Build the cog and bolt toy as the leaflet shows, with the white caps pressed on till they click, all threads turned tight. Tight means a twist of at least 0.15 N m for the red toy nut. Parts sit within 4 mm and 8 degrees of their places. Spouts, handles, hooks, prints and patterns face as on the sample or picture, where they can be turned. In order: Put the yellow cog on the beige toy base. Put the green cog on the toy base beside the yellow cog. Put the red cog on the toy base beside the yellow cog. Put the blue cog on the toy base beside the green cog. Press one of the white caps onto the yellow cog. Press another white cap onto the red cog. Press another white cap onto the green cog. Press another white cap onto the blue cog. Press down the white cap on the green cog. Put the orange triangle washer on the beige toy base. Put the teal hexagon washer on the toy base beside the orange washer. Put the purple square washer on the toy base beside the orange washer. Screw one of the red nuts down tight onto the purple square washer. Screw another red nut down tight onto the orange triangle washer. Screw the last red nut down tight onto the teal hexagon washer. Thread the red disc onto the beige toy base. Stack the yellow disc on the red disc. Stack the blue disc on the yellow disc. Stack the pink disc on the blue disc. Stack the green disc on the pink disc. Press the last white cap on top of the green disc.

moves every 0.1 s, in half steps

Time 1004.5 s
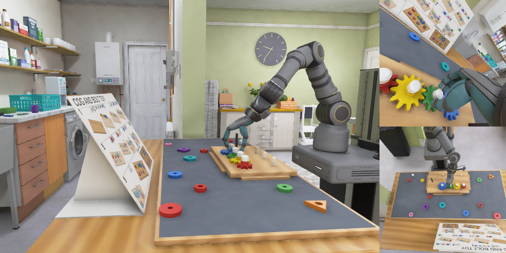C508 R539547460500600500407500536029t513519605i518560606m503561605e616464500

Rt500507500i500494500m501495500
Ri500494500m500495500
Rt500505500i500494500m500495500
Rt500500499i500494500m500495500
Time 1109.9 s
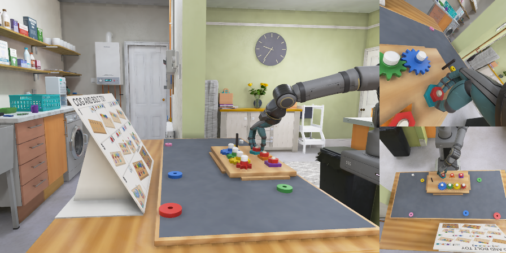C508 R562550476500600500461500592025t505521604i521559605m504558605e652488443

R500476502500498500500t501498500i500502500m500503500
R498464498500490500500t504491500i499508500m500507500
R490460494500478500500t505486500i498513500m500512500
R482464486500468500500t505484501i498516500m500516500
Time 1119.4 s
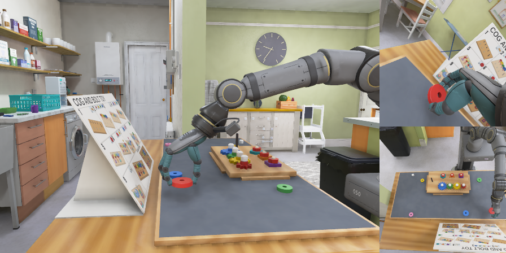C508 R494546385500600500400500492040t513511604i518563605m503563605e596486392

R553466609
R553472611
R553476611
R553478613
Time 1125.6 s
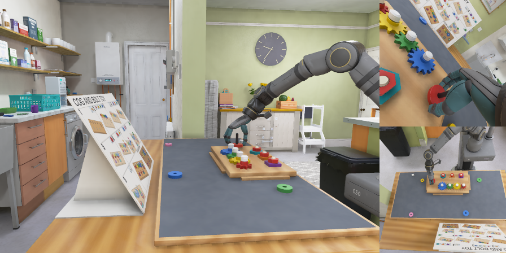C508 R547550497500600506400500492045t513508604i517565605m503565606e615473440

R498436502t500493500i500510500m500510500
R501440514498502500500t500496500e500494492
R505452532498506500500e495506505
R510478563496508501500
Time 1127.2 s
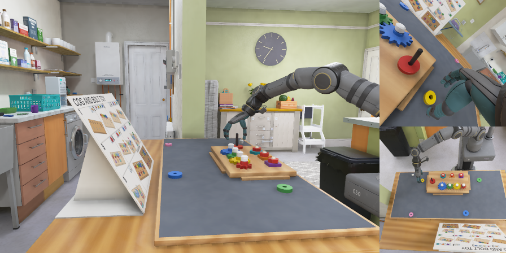C508 R551550521500600500400500501059t513503604i517575605m503575606e613488455

R499534496
R499542496t500505500i501496500m500495500
R500536498t500505500i501496500m500496500
R500524498i500498500m500498499
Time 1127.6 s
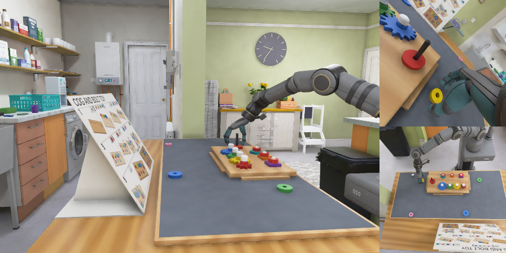C508 R551556520500600500400500501048t513509605i518570605m503569606e612489456

R500514500t500501500m500498500
Rt500502500i500498500m500498500
Rt500507500i500495500m500497500
Rt500501500i500499500m500500499
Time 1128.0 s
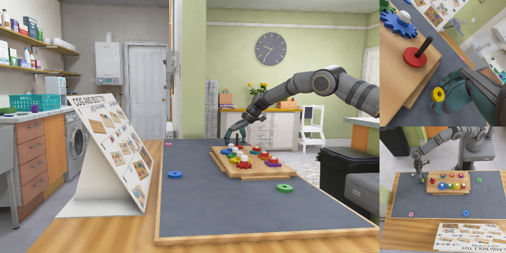C508 R551558520500600500400500501041t513513605i518566606m504566605e612490456

Rt500499500m500501500
hold
Rt500502500i500497500m500497500
R498502500t500505500i500495500m500495500
Ri500495500m500495500
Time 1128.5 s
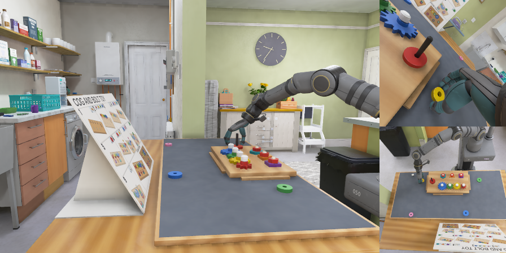C508 R551558520500600500400500501037t513515605i518564606m504564605e612490456

R498502500t500505500i500495500m500495500
Rt500504500i500494500m500495500
Rt500504500i500494500m500495500
Rt500504500i500494500m500495500
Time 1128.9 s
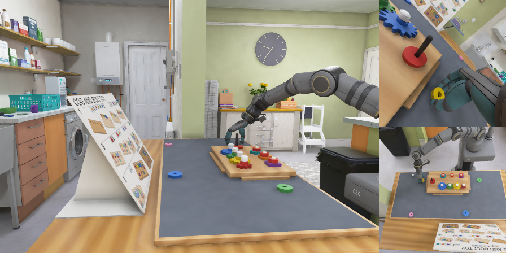C508 R551558521500600500400500501027t513518605i518558606m504559605e612491456

Rt500499500i500499500m500495500
Rt500503499i500497499m500499499
Rt500508498i500495498m500499499
R500496498t501514497i500493498m500499499
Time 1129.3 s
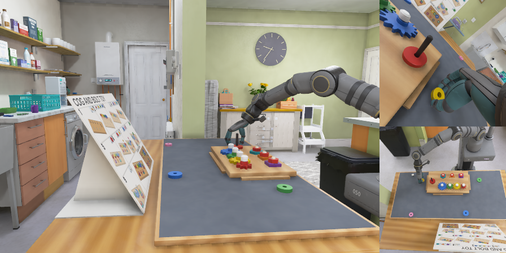C508 R551558521500600500400500501026t513519604i518557605m504557605e612491456

R500480498t501514497i500492498m500497499
R499458496
R497430488500498500500m500496499
R496410474500496500500i499491498
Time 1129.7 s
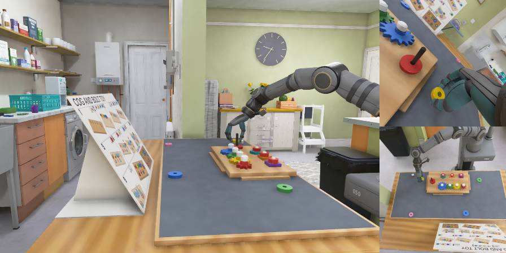C508 R551550519500600500400500500024t512520604i518557605m503557605e613488455

R493404450500494500500
R490414428500494498500
R487438411500492498500
R486462407500492500500
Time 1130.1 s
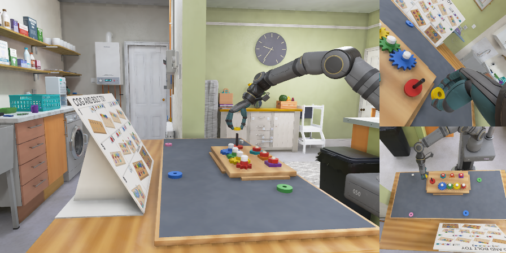C508 R549536506500600500400500496024t512520604i518557605m503557605e615477446

R488488425498492500500
R493502450
R494508475500496498500
R497506488
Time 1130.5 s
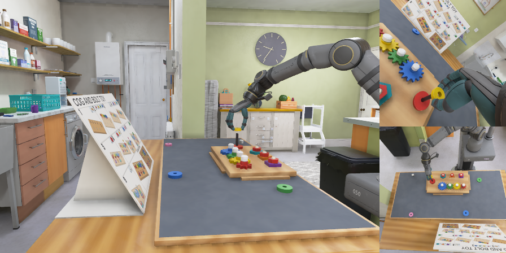C508 R548535498500600500400500493024t512520604i518557605m503557605e617471440

R497502495500498500500
hold
hold
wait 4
R500508498
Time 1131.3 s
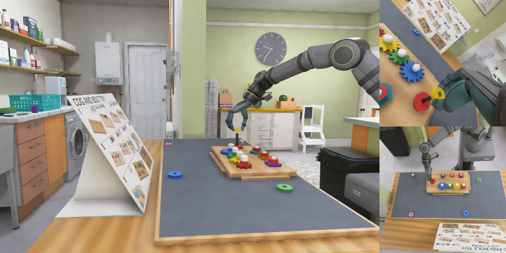C508 R547536497500600500400500493024t512520604i518557605m503557605e617471440

R498518498
R498528498t503512497
R498534500e488508501
R500546500
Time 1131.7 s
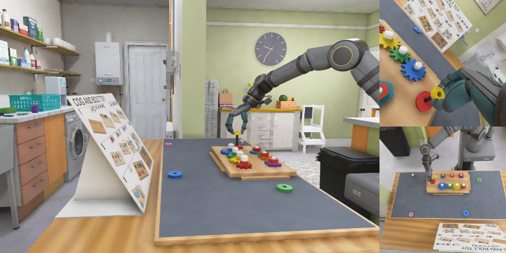C508 R547540497500600500400500493024t513520604i518557606m503557605e616472440

R498556500
R500554500
R500542500
R500524500
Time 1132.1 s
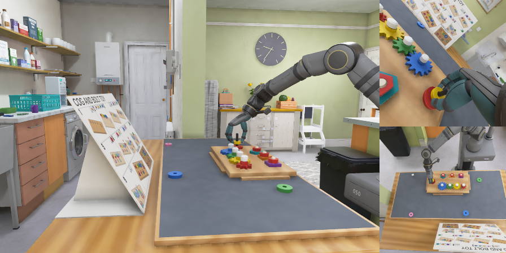C508 R547549497500600500400500493024t514520604i518557606m503556605e614474442

R500512498
hold
Rt500512497
R498500500
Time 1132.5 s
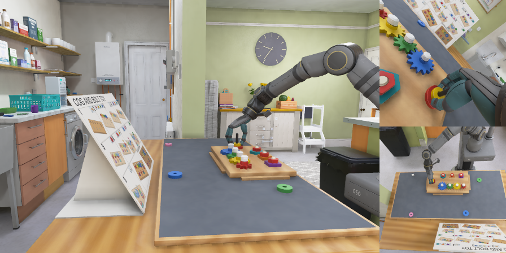C508 R547551497500600500400500493024t514520604i518557606m503556605e614475442

hold
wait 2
Rt500508499i499494499m500498500
R500498500t500502500i500499500m500499500
Rt500499500i500501500m500501500
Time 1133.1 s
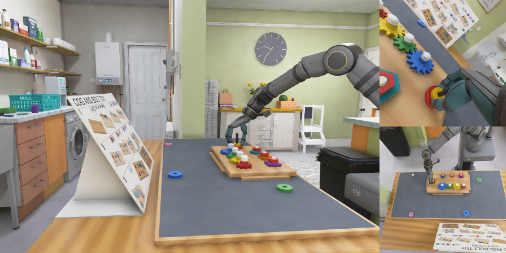C508 R547551497500600500400500493025t513519604i518557606m503557605e614475442

R500496500t500499500i500501500m500502500
R500480498t500498500i500502500m500502500
R500458498t500498500i500503500m500503500
R500440498t500494500i500508500m500507500
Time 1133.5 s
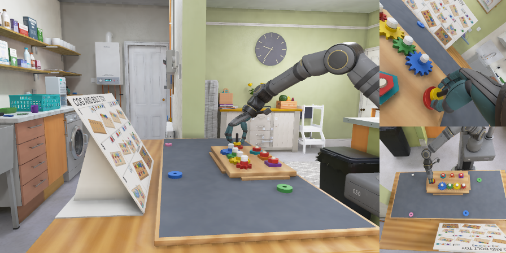C508 R547548497500600500400500492030t513517605i518559606m503559605e614474441

R495434497500502500500t500489500i500513500m500513500
R479446478500504500500m500512500
R459462452500506500500
R436480424500506500500
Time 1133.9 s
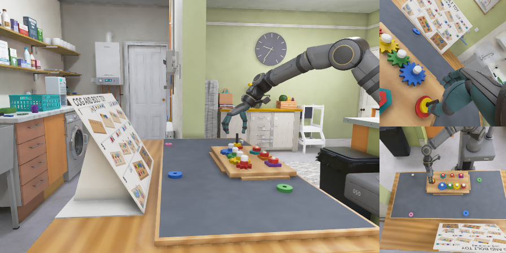C508 R544538494500600500400500495052t513507605i518572606m503572605e615471437

R423490408500508500500
R417498401
R417500399500506500500
R417504399500506500500
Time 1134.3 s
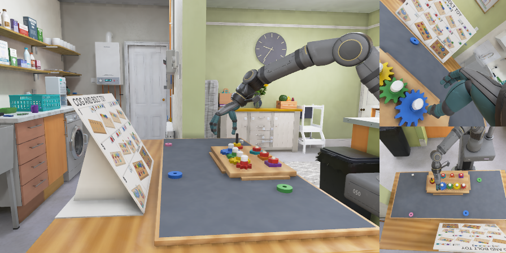C508 R530537477500600500400500499054t513506605i518572606m503573605e612469429

R417506399500506500500
R417510400500506500500
R417510401
R417514401500504500500
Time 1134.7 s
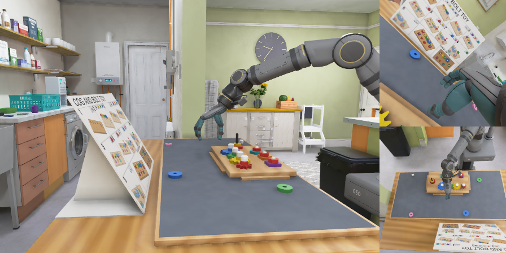C508 R515538458500600500400500502054t513506605i518572606m503573605e606472422

R417516401500506502500
R417520401500506502500
R417522403498506502500
R423530408498506500500
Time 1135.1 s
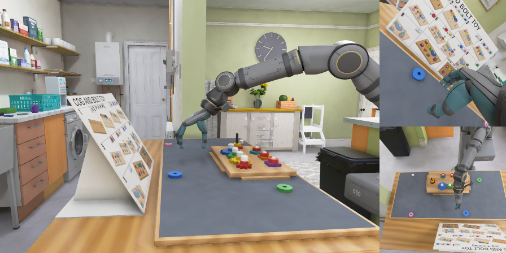C508 R499541440500600500400500506054t513506605i518572606m503573605e598479415

R428536415500506500500
R447536438500506500500
R469532462
R486522485
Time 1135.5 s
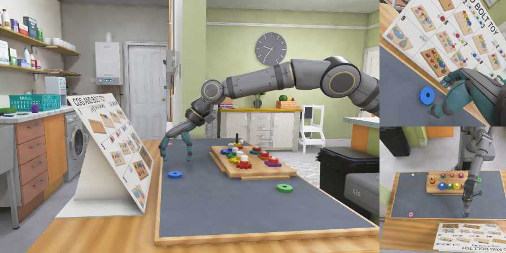C508 R489548428501600500400501510054t513506605i518572606m503573605e591490410

R494512493500502502500
R498504498
hold
hold
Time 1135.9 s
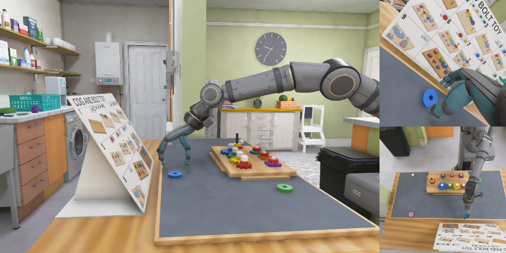C508 R488550427500600500401500510054t513506605i518572606m503573605e590491409

hold
hold
hold
R501498504
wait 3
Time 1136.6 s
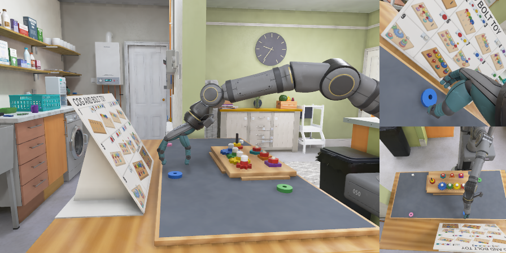C508 R488549427500600500401500510054t513506605i518572606m503573605e590491409

R502518500
R502534502
R502544502
R500538502
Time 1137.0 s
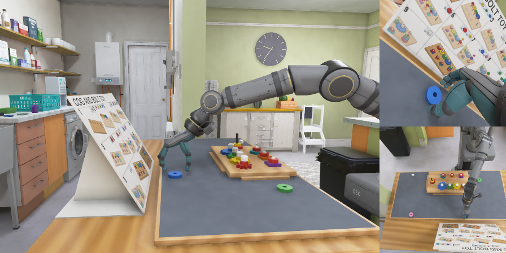C508 R489555427500600500401500510054t513506605i518572606m503573605e590492409

R500524500
R500512500
R500504500
hold
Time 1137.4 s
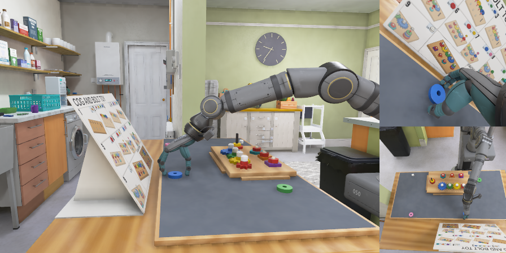C508 R489558427500600500401500510054t513506605i518572606m503573605e589493409

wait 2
R500500500t500505500i500497500m500495500
R500502498
Rt500505500m500495500
Rt500505500i500497500m500495500
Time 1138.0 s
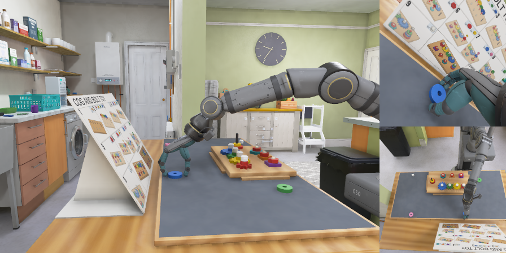C508 R488558427500600500401500510046t513510605i518570606m503568605e589493409

R500500500t500504500i500496500m500495500
Rt500504500m500495500
Rt500504500i500495500m500495500
Rt500504500i500494500m500495500
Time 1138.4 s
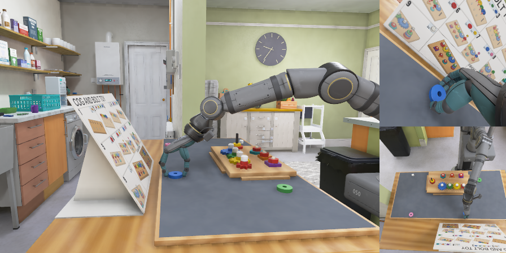C508 R488558427500600500401500510037t513514605i518566606m503563606e589493409

Rt500499500i500494500m501500500
R500496502t500502499i500497499m500499499
R503478503t500508499i500496499m500498499
R508456510500498500500t501514498i500494499m500496499
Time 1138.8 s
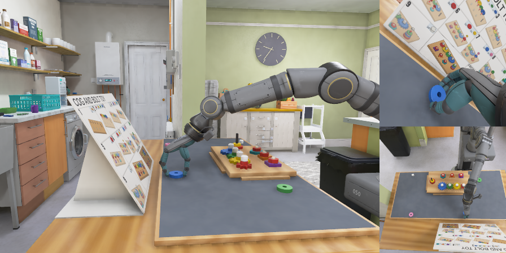C508 R489557427500600500401500510036t513514604i518563605m503562605e589493409

R527438531500496500500t501514498i500493499m500496499e520458508
R547432555500494500500i499491499m500495499e532442517
R564438576500494500500i499491498e543434527
R572448587500494500500e547436537
